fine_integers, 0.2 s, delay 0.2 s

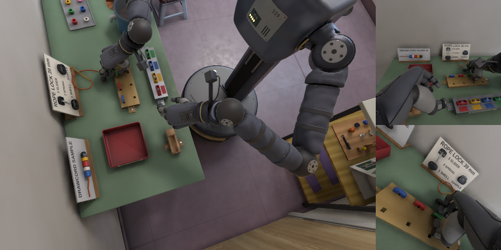R 598 -168 16, -1 0 -100, 96 -28 -1, 6, tips 17 31 106, 18 63 108, 7 43 74, -10 40 66, -22 39 59. L 526 62 133, -7 -64 -77, -99 11 0, 16, tips 15 -26 124, 15 -69 126, 6 -44 74, -10 -40 66, -21 -39 59. Base. Camera 708 272 812, -28 -16 -95, -82 55 15
59783,-16762,1630,-25148,-18779,75,643,1750,3142,10633,1798,6252,10807,668,4319,7389,-979,3995,6588,-2180,3907,5921,52578,6235,13286,17036,-18978,6151,1568,1529,-2554,12405,1544,-6870,12560,648,-4374,7381,-1009,-3972,6574,-2123,-3921,5941,0,0,0

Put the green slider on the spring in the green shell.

59774,-16729,1646,-25139,-18802,71,0,1750,3642,10633,1903,5526,10820,667,4327,7351,-982,3987,6590,-2161,3904,5918,52576,6231,13283,17035,-18978,6150,1555,1535,-2564,12406,1530,-6850,12554,639,-4399,7322,-1013,-3981,6571,-2094,-3911,5946,1,0,1
